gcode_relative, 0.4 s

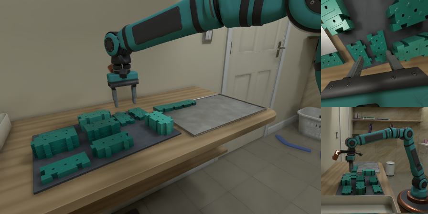R 808 256 84, 0 -1 -100, 11 99 -1, 65. Camera 177 508 316, 77 -52 -36, -57 -82 -2

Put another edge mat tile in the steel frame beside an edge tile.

G91 G1 X0.6 Y10.8 Z-6.8 A0.1 B0.1 C3.1 S64.6
